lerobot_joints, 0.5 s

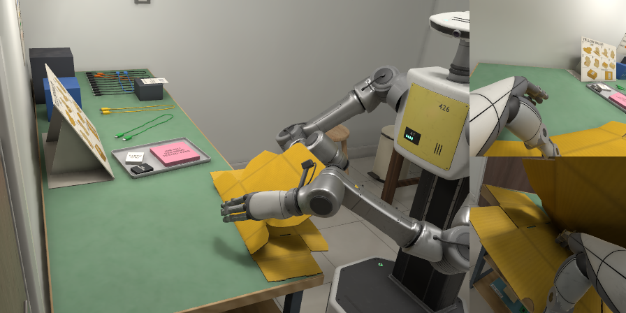R joints 44 28 -55 119 16 -91 63, 606 -28 784, 11 2 -99, 97 21 11, 104, tips 6 -39 114, 25 142 112, 7 143 112, -11 144 108. L joints 50 30 -31 90 61 -55 53, 765 26 888, -8 -75 -66, -99 15 -5, 104, tips 9 10 133, 25 -112 135, 6 -113 135, -11 -113 131. Torso joints 589. Base. Camera 1268 854 1510, -43 -79 -44, -89 45 7
{"right_j1.pos": 43.9, "right_j2.pos": 28.4, "right_j3.pos": -55.4, "right_j4.pos": 118.5, "right_j5.pos": 15.8, "right_j6.pos": -90.6, "right_j7.pos": 62.6, "right_grip.pos": 100, "right_thumb_x.pos": 5.7, "right_thumb_y.pos": -39.5, "right_thumb_z.pos": 114.4, "right_index_x.pos": 24.9, "right_index_y.pos": 142.4, "right_index_z.pos": 112.0, "right_middle_x.pos": 6.9, "right_middle_y.pos": 142.8, "right_middle_z.pos": 112.0, "right_ring_x.pos": -11.4, "right_ring_y.pos": 143.5, "right_ring_z.pos": 108.0, "left_j1.pos": 50.2, "left_j2.pos": 29.6, "left_j3.pos": -31.0, "left_j4.pos": 90.3, "left_j5.pos": 60.8, "left_j6.pos": -54.8, "left_j7.pos": 52.7, "left_grip.pos": 100, "left_thumb_x.pos": 8.8, "left_thumb_y.pos": 9.8, "left_thumb_z.pos": 132.9, "left_index_x.pos": 24.8, "left_index_y.pos": -112.3, "left_index_z.pos": 134.9, "left_middle_x.pos": 6.4, "left_middle_y.pos": -112.6, "left_middle_z.pos": 134.9, "left_ring_x.pos": -11.4, "left_ring_y.pos": -113.3, "left_ring_z.pos": 131.3, "t1.pos": 589.4, "forward.pos": 0.0, "left.pos": 0.0, "turn_left.pos": 0.0}

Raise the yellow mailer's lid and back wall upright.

{"right_j1.pos": 44.7, "right_j2.pos": 27.8, "right_j3.pos": -54.8, "right_j4.pos": 116.6, "right_j5.pos": 17.2, "right_j6.pos": -90.5, "right_j7.pos": 62.4, "right_grip.pos": 100, "right_thumb_x.pos": 5.7, "right_thumb_y.pos": -38.9, "right_thumb_z.pos": 114.4, "right_index_x.pos": 24.9, "right_index_y.pos": 136.4, "right_index_z.pos": 117.9, "right_middle_x.pos": 5.9, "right_middle_y.pos": 136.7, "right_middle_z.pos": 118.0, "right_ring_x.pos": -11.4, "right_ring_y.pos": 137.5, "right_ring_z.pos": 114.0, "left_j1.pos": 57.0, "left_j2.pos": 27.6, "left_j3.pos": -31.4, "left_j4.pos": 80.0, "left_j5.pos": 68.5, "left_j6.pos": -55.2, "left_j7.pos": 44.4, "left_grip.pos": 100, "left_thumb_x.pos": 7.9, "left_thumb_y.pos": 17.8, "left_thumb_z.pos": 129.3, "left_index_x.pos": 24.9, "left_index_y.pos": -112.5, "left_index_z.pos": 134.8, "left_middle_x.pos": 6.4, "left_middle_y.pos": -112.5, "left_middle_z.pos": 134.9, "left_ring_x.pos": -11.4, "left_ring_y.pos": -113.3, "left_ring_z.pos": 131.3, "t1.pos": 588.9, "forward.pos": 0.2, "left.pos": 0.0, "turn_left.pos": 0.0}
